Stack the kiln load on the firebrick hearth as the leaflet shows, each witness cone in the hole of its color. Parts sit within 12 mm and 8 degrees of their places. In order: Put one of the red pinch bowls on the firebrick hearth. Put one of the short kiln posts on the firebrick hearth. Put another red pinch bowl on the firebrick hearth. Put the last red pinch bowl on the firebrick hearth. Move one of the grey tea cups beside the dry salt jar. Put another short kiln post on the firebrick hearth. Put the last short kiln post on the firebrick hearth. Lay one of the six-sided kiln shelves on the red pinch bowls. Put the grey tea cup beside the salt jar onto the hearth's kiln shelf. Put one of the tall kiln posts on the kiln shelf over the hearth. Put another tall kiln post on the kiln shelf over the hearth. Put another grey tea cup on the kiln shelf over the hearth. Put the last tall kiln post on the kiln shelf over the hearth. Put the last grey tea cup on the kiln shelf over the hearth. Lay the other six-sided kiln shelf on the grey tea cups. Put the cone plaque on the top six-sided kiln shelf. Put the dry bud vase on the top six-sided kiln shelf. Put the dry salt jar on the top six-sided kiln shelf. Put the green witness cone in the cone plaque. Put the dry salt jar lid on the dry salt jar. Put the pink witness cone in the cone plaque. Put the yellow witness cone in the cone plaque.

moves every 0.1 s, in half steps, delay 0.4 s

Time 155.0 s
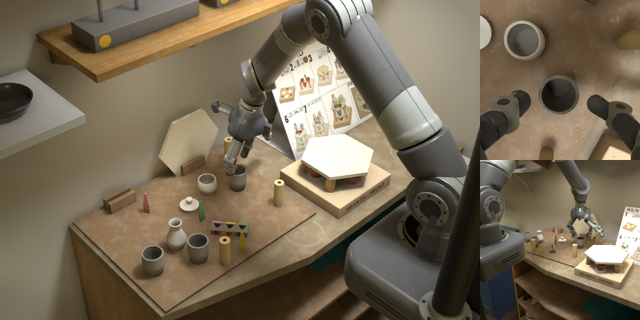C537 R499766597483598508544500590060t500456676i530622659m500540678r470625656e545628528

R502502500t500505500i500503497m500495500
Rt500501500m500499500
R500500500t500504500i500502498m500494499r500498502
R500496500t500506499i500499501m500490498r500493506
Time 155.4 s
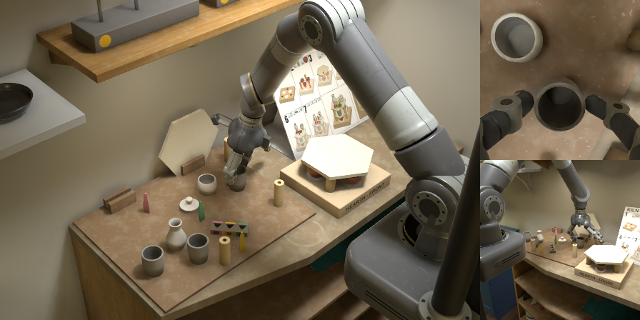C537 R499775596483598508544500590053t500460676i530622660m500537678r470625657e543633532

R500482500t500509498i500495504m500486497r500493506
R500466500i500493506r500492506
R500458500t500510498i500492506m500487497r500492506
R500460500i500493505r500492506
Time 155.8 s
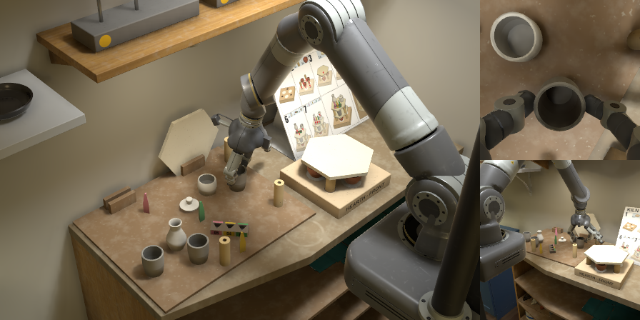C537 R499775596483598508544500590047t500463676i530620661m500533678r470624658e543633533

R500476500i500495503r500492505
Rr500492505
R500500500m500486496r500492505
Rr500492505
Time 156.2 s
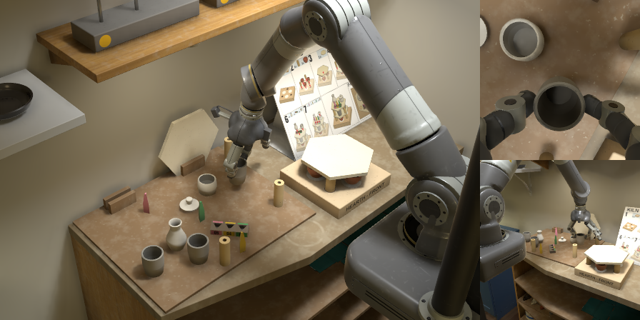C537 R499767597483598509544500590045t500464676i530611668m500532678r470614665e544630530

R504498499i500505497r500492504
R520490501
R541480503
R561468506r500496501
